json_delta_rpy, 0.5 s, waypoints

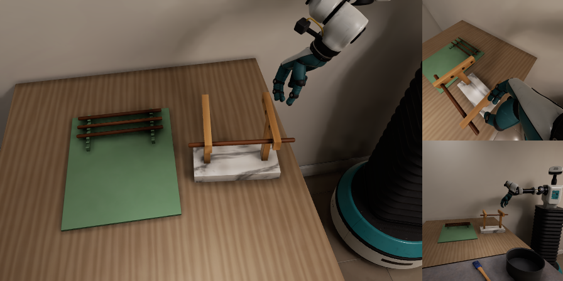R 385 -683 265, 57 -14 -81, -72 -56 -41, 25, tips 15 27 124, 23 67 125, 6 67 125, -10 40 66, -21 39 59. Base. Camera 1092 -758 924, -63 -10 -77, -16 99 1

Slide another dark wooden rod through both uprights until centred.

{"arm": {"position": {"x": -3.1, "y": -6.0, "z": 2.7}, "rotation": {"roll": -2.1, "pitch": 0.6, "yaw": 0.3}, "thumb": {"thumb_x": -0.1, "thumb_y": -0.5, "thumb_z": 0.1}, "index": {"index_x": -0.4, "index_y": 0.8, "index_z": -0.2}, "middle": {"middle_x": -0.7, "middle_y": -0.4, "middle_z": 0.0}, "ring": {"ring_x": 0.0, "ring_y": 0.0, "ring_z": 0.1}, "little": {"little_x": 0.1, "little_y": -0.2, "little_z": 0.2}}, "base": {"forward": 0.1, "left": 0.0, "turn_left": 0.0}}
